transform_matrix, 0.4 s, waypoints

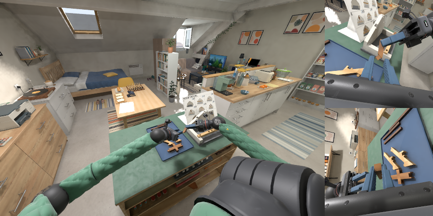R 514 -575 1052, 74 52 -42, -1 -62 -78, 15. L 516 -489 1056, 6 -92 -39, -99 -10 10, 24. Base. Camera 131 -62 1610, 68 -50 -54, -59 -81 0
right matrix: 0.673 -0.006 0.740 0.514 -0.581 -0.624 0.522 -0.575 0.459 -0.781 -0.424 1.052; gripper: 0.015
left matrix: 0.134 -0.989 0.056 0.516 -0.382 -0.104 -0.918 -0.489 0.915 0.101 -0.392 1.056; gripper: 0.024
base: 0.000 0.000 0.000

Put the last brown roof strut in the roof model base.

right matrix: 0.760 0.160 0.630 0.498 -0.344 -0.724 0.598 -0.612 0.552 -0.671 -0.495 1.048; gripper: 0.000
left matrix: 0.050 -0.999 -0.015 0.523 -0.582 -0.017 -0.813 -0.446 0.812 0.050 -0.582 1.024; gripper: 0.034
